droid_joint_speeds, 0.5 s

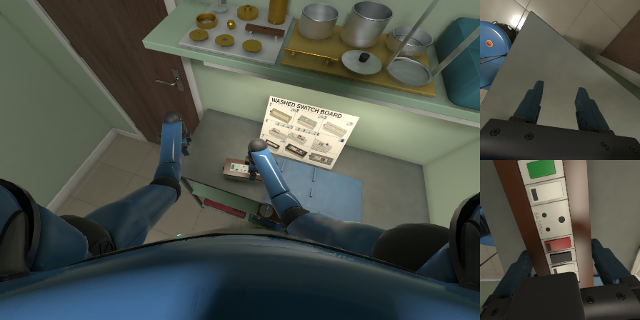R joints -21 13 76 0 -88 -61, 491 -59 901, 2 1 -100, 99 -15 1, 92. L joints 8 26 65 0 -91 -90, 585 288 942, 0 0 -100, 99 15 0, 50. Torso joints 845. Base. Camera 95 1 1752, 47 1 -88, 2 -100 0

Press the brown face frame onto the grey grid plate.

[0.04, 0.10, -0.16, 0.06, -0.06, -0.05, 0.14, 0.00, 0.00, 0.00, 0.00, 0.00, 0.00, 0.47, 0.000, 0.000, 0.000, 0.000]
